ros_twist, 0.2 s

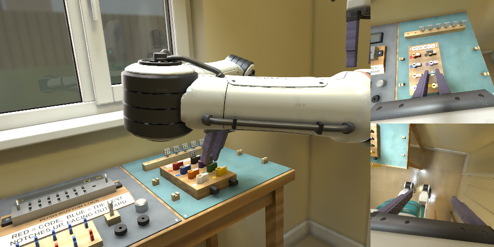R 303 -205 1145, 0 0 -100, 0 -100 0, 128. L 488 228 924, 46 0 -89, 1 -100 0, 23. Base. Camera -37 627 1174, 83 -52 -22, -55 -83 -9

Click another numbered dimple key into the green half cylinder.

right_twist: {linear: {x: 0.000, y: 0.000, z: 0.000}, angular: {x: 0.00, y: 0.00, z: 0.00}}
right_gripper: {position: 0.128}
left_twist: {linear: {x: 0.000, y: -0.001, z: -0.024}, angular: {x: 0.00, y: 0.00, z: 0.00}}
left_gripper: {position: 0.000}
cmd_vel: {linear: {x: 0.000, y: 0.000}, angular: {z: 0.00}}
